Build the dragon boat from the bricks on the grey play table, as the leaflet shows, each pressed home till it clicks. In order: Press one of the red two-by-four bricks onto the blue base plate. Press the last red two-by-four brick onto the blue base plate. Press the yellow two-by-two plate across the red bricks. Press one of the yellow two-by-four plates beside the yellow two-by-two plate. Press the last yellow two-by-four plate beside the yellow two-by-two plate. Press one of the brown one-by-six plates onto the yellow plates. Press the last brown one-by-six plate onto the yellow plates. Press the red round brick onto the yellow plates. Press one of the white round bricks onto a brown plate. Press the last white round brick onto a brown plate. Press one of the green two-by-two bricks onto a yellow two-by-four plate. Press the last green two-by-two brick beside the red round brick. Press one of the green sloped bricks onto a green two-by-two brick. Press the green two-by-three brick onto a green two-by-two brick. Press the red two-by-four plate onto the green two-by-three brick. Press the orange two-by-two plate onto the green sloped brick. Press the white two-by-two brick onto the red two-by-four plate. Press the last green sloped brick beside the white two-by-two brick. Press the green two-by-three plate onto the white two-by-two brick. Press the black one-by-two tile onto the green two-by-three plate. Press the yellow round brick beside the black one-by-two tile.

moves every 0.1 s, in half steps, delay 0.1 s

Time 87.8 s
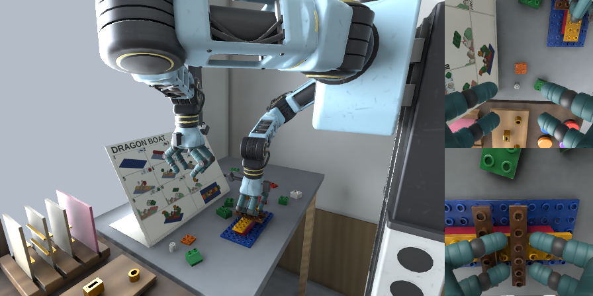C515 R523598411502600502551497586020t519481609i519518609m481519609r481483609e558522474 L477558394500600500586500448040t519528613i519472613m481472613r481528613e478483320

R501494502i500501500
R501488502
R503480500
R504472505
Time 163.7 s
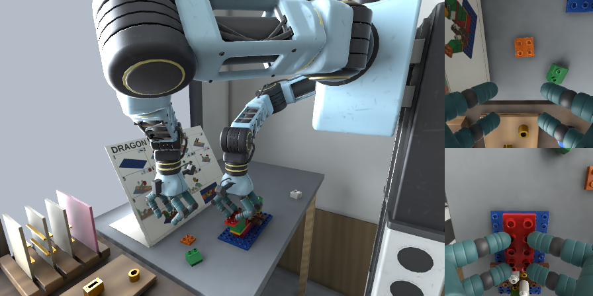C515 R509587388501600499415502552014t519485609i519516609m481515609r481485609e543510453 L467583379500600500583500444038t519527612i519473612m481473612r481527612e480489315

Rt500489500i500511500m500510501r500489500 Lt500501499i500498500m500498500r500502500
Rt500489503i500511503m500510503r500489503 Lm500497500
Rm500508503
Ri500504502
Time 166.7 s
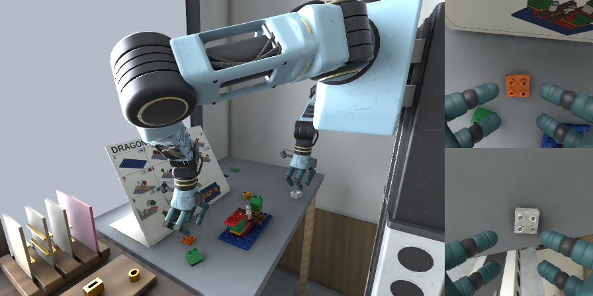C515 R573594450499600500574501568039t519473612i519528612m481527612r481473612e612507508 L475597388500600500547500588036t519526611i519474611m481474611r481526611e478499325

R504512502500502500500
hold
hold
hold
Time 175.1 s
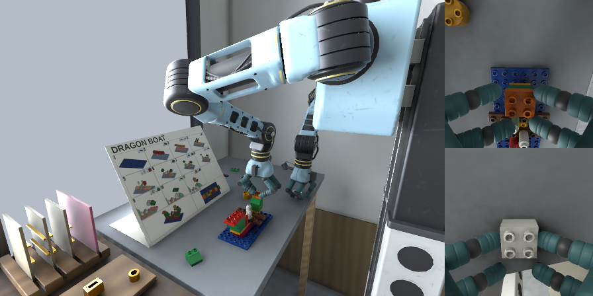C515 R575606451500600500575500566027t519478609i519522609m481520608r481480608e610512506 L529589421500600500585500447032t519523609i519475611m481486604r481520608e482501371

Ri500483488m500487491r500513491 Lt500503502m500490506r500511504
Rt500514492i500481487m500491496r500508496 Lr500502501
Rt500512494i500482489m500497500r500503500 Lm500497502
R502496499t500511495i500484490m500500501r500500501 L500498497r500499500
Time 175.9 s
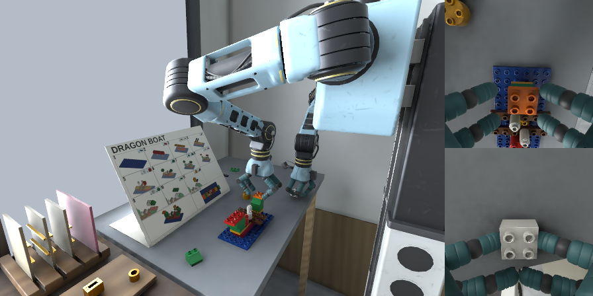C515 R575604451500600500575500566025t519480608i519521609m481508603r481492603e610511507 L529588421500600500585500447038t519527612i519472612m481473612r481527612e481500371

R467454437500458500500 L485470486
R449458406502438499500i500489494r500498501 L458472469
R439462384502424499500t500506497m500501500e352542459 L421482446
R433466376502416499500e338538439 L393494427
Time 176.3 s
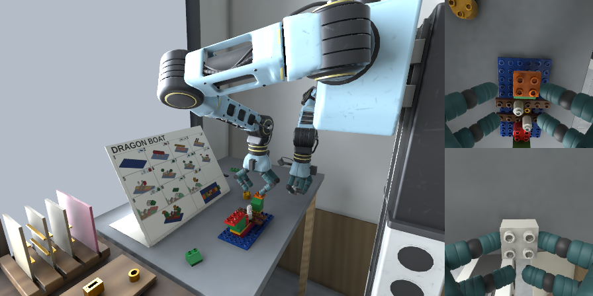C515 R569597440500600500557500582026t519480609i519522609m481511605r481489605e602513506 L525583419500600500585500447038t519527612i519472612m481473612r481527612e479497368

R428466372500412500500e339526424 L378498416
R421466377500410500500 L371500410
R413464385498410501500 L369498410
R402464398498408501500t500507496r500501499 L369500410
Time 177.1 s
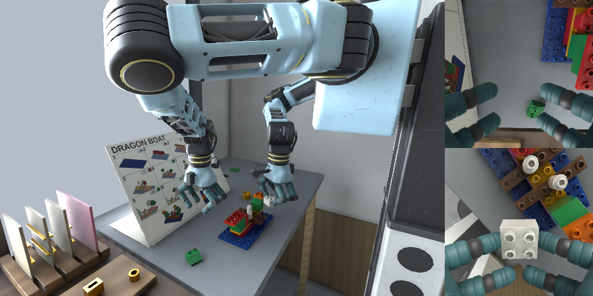C515 R537586405500600501457499590026t519480609i519522609m481511605r481489604e555515478 L482583390500600501585500447038t519527612i519472612m481473612r481527612e476488326

R375468449498418501500 L412498440498500501500
R392476457498428501500 L442498460
R421490468497446502500
R451500483497466502500 L490498493
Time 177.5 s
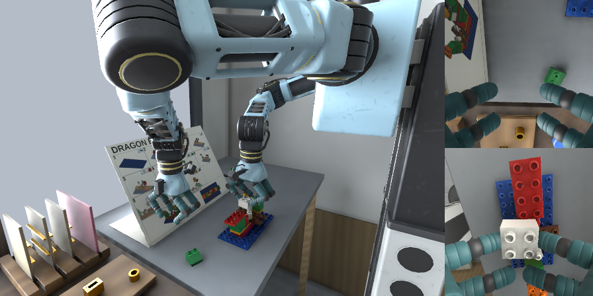C515 R517581396501600501421500561026t519480609i519522609m481511605r481489604e545508466 L467583380500600501585500447038t519527612i519472612m481473612r481527612e480487316

R477504495
L503498500
hold
hold
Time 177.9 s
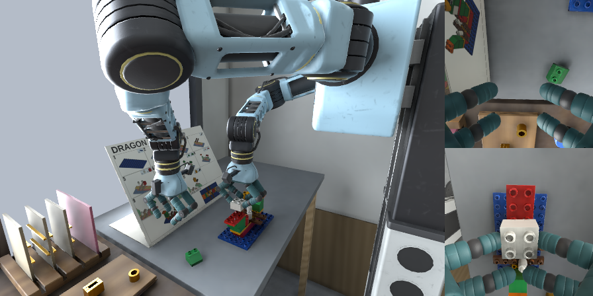C515 R512581394500600500415500552026t519480609i519522609m481511605r481489604e544507461 L466583379500600500585500447038t519527612i519472612m481473612r481527612e480487315

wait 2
R504500502 L504498502
R505500504
L504498502
hold
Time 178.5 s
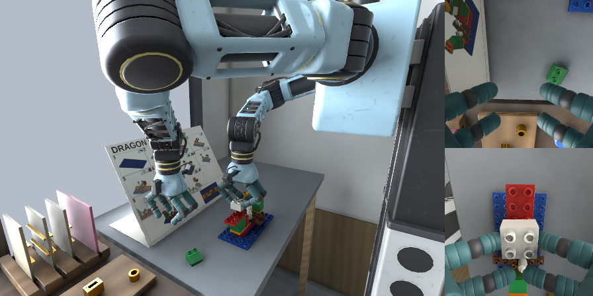C515 R513582394500600500415500553026t519480609i519522609m481511605r481489604e544507462 L466583379500600500585500447038t519527612i519472612m481473612r481527612e480487316

hold
hold
R503508500501502502500
R503518500501506502500
R503522500
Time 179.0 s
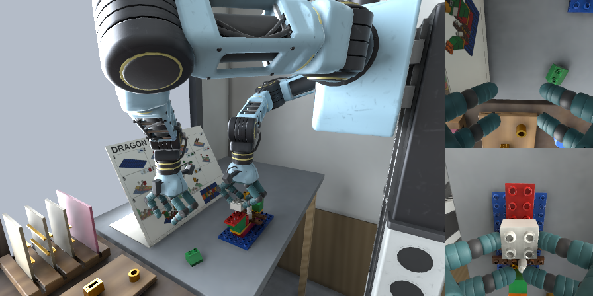C515 R513582395500600500415500553026t519480609i519522609m481511605r481489604e544507462 L466583379500600500585500447038t519527612i519472612m481473612r481527612e480487316

R503520500
R503514500
R503512500
R503514500
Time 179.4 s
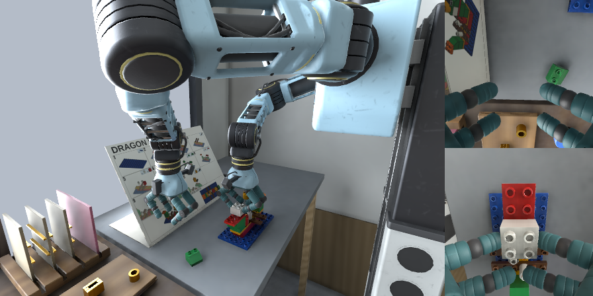C515 R513586395500600500416499555026t519480609i519522609m481511605r481489604e544509461 L466583379500600500585500447038t519527612i519472612m481473612r481527612e480487316

R503516500
R503516500
R503518500i500488493m500499499
Ri500487493r500501500
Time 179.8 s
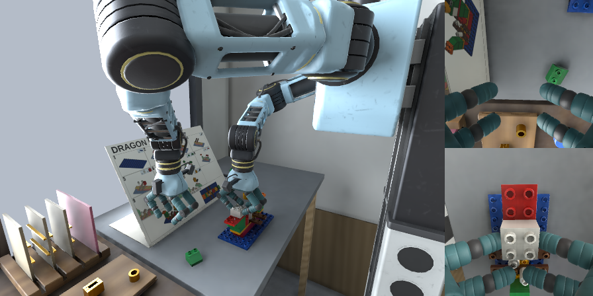C515 R513587394499600500416499555025t519480608i519522609m481511605r481489604e544510461 L467583379500600500585500447038t519527612i519472612m481473612r481527612e480487316

Rt500507497m500498498r500501499
R503504500i500486494m500498499r500502499
R503498500t500508497i500486493m500498499
R503496500
hold
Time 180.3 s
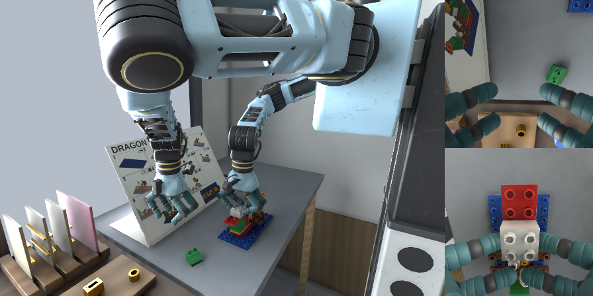C515 R513588394499600499416499555025t519480607i519522608m481510603r481490604e544510461 L467583379500600500585500447038t519527612i519472612m481473612r481527612e480487316

hold
Rt500507497i500487493m500501501r500499500
hold
Ri500488494m500502501r500498501
Rt500503498i500494497m500501500r500500501 Lt500501501i500499501m500498501r500501501
Rt500500499i500500499m500499499r500501500
Rt500498500i500502500m500501500r500499500 Lt500501501m500499501
Rt500497501i500503501m500503500r500496500 Lr500501500
Rt500493505i500507506m500513505r500487505
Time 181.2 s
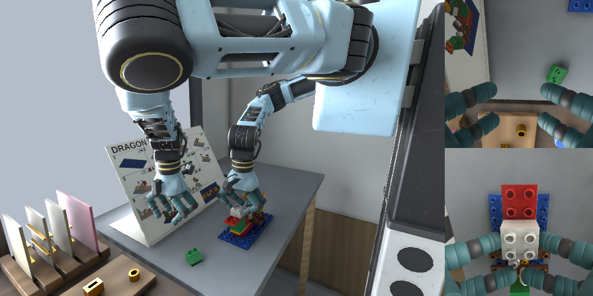C515 R513587394499600500416499555029t519479608i519523609m481510603r481490604e544510460 L466583379500600500585500447040t519528613i519472613m481472612r481528613e480487316

Rt500489507i500512509m500515507r500485507
Rt500495504i500507506m500514508r500487507
Rt500499500i500500499m500509505r500491504
Ri500496497m500505503r500495503
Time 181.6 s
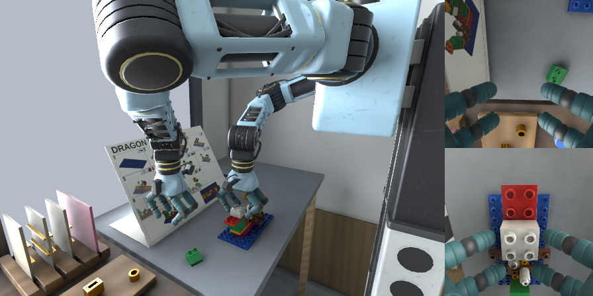C515 R513587394499600500416499555046t519470614i519532616m481523610r481477610e544510460 L466583379500600500585500447041t519528613i519471613m481472613r481529613e480487316

Rm500503501
R501498502 L508502497500492500500
R501496502 L514506492500478500500
R503488500 L526514481500454500500
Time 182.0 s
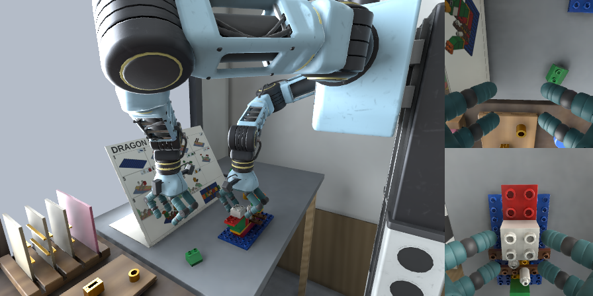C515 R513587394499600500416499555041t519472612i519529613m481528612r481472613e544510460 L467583379500600500585500448041t519528613i519471613m481472613r481529613e480487316

R503480500 L541524471500428500500
R504468502 L551532461500406500500
R503456508500502500500 L559536455500394500500
R506454533499508498500 L561538454500388500500
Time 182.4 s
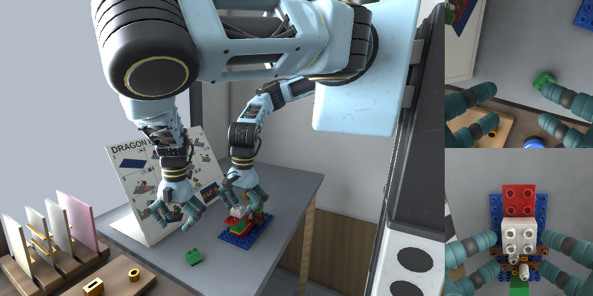C515 R513585394499600500416499555041t519472612i519529613m481528612r481472613e544508461 L471586376500600500597500474041t519528613i519471613m481472613r481529613e482489312

R511464573500520500500 L559538455500390500500
R517484613502530499500 L551536461500404500500
R522502640502538499500 L539534472500426500500
R523514651500542497500 L527528483500454500500
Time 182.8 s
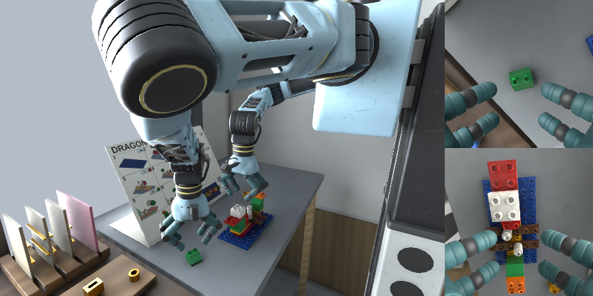C515 R513579401499600500420499560041t519472612i519529613m481528612r481472613e546505471 L480592368500600500593500537041t519528613i519471613m481472613r481529613e486493306

R523520656499542498500 L516518491500476500500
R523522656500542500500
R525522655502542499500
R522522654502542499500
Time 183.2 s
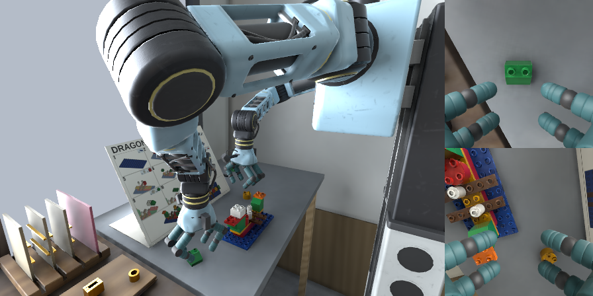C515 R517581430499600499439500579041t519472612i519529613m481528612r481472613e559503490 L484597365500600500579500561041t519528613i519471613m481472613r481529613e487495305

R521520655502542499500
R515520654502542499500
R509520656502544499500
R502522656502544499500
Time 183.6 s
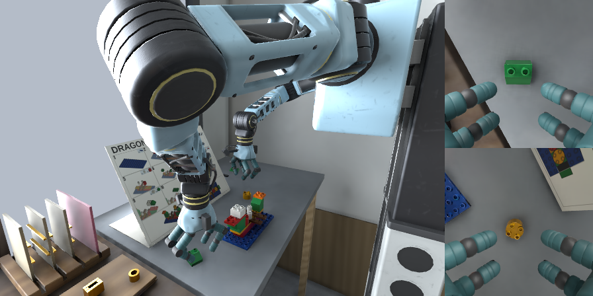C515 R520585456500600500460500592041t519472612i519529613m481528612r481472613e574501502 L485597365500600500579500561041t519528613i519471613m481472613r481529613e487495305

R496522656501542502500
R493522655503542500500
R491520655503542500500
R489520656503542500500 L502498499
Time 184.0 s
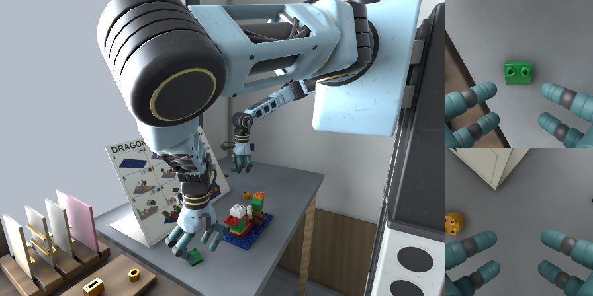C515 R519589482500600499484501599041t519472612i519529613m481528612r481472613e584501507 L485597365500600500579500561041t519528613i519471613m481472613r481529613e487495305

R488520654501542502500
R487520653501542502500
R489518649501540502500
R491520627503534500500
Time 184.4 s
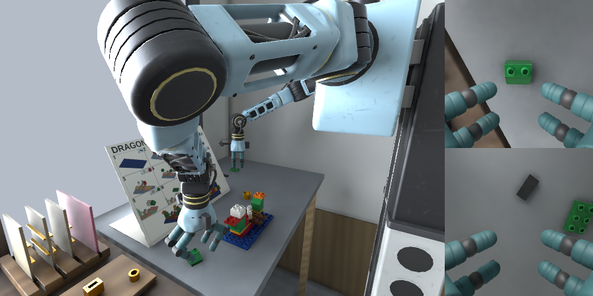C515 R517592508501600499509501600041t519472612i519529613m481528612r481472613e585503506 L485597365500600500579500561041t519528613i519471613m481472613r481529613e487495305

R493524593503526500500
R495520555503516500500
R498514524
hold
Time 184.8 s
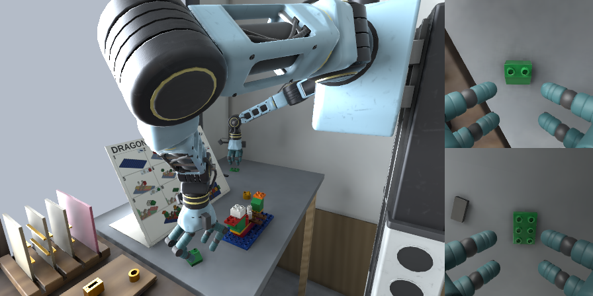C515 R515596527501600499526501596041t519472612i519529613m481528612r481472613e579506503 L485597365500600500579500561041t519528613i519471613m481472613r481529613e487495305

R500500500
R502498499501500502500
hold
hold
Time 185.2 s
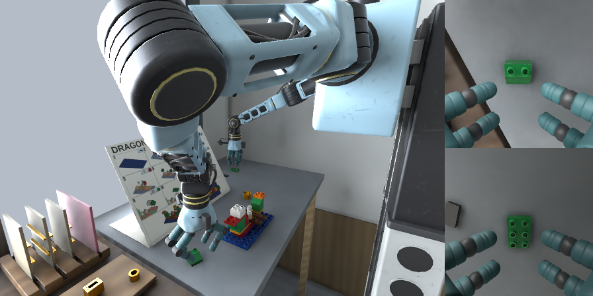C515 R515597528500600500527500596041t519472612i519529613m481528612r481472613e579507502 L485597365500600500579500561041t519528613i519471613m481472613r481529613e487495305

R502500499
hold
hold
R502498499 L499500498
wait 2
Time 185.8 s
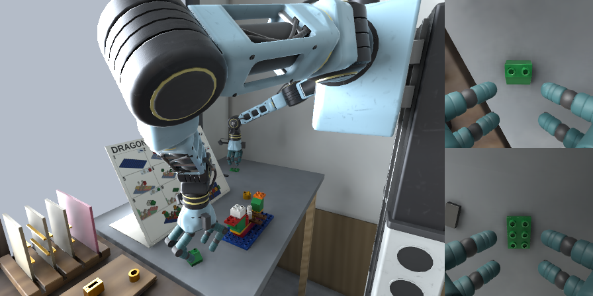C515 R515597528500600500527500596041t519472612i519529613m481528612r481472613e579507502 L484597365500600500579500561041t519528613i519471613m481472613r481529613e487495305

hold
L503512500
L503524500
L502538499
L502542499
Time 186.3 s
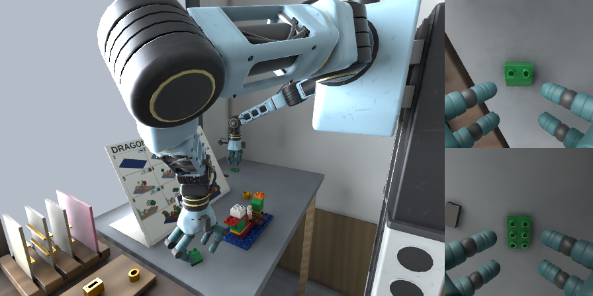C515 R515597528500600500527500596041t519472612i519529613m481528612r481472613e579507502 L484598365500600500579500561041t519528613i519471613m481472613r481529613e486495306

L502536499
L502528499
hold
hold
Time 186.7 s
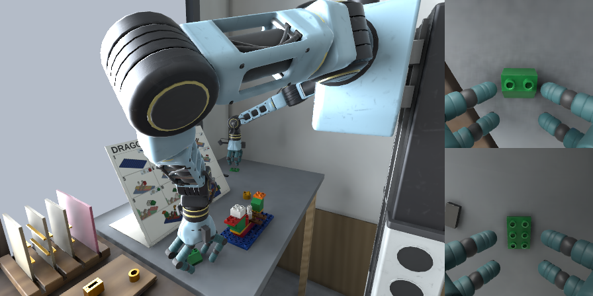C515 R515597528500600500527500596041t519472612i519529613m481528612r481472613e579507502 L484605365500600500579500561041t519528613i519471613m481472613r481529613e485498309

hold
hold
Lt500492496i500509496m500508496r500491496
hold
Lt500492497m500508497r500492497
